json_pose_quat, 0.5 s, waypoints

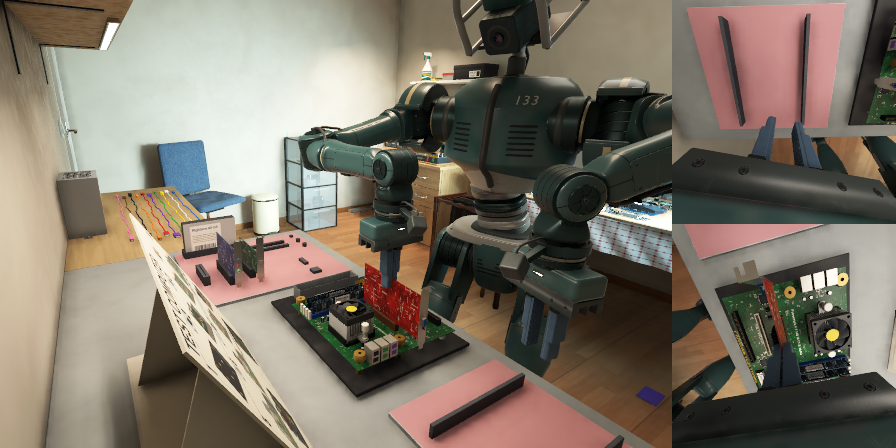R 447 -36 126, 0 0 -100, 96 -29 0, 1. L 476 229 130, -1 1 -100, -52 -85 0, 24. Base. Camera 1000 318 443, -71 -63 -31, -66 75 1
{"right": {"position": [0.447, -0.036, 0.126], "rotation": [0.001, 0.803, 0.596, -0.002], "gripper": 0.001}, "left": {"position": [0.476, 0.229, 0.130], "rotation": [0.002, -0.962, 0.272, 0.004], "gripper": 0.024}, "base": [0.000, 0.000, 0.000]}

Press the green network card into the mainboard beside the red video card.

{"right": {"gripper": 0.012}}
